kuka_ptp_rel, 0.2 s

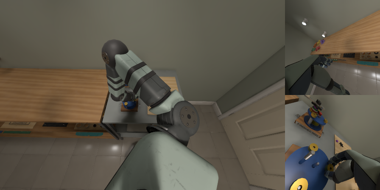R joints 115 8 8 119 47 8 85, 387 -349 89, 0 0 -100, 9 -100 0, 16, tips 12 25 104, 20 52 105, 5 54 105, -8 36 47. L joints 151 49 52 106 68 -10 -37, 512 279 422, 0 0 -100, -100 0 0, 81, tips 13 10 103, 18 -89 104, 3 -89 105, -11 -90 102. Torso joints 812. Base. Head -54 55. Camera 98 -57 734, 33 -46 -82, -81 -59 0

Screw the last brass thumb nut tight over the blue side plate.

R: PTP_REL {A1 -0.52, A2 0.46, A3 1.45, A4 -4.16, A5 1.83, A6 -9.00, A7 5.32}
R: GRIP(0.7)
L: PTP_REL {A1 0.05, A2 0.09, A3 -0.01, A4 0.05, A5 0.02, A6 0.01, A7 -0.03}
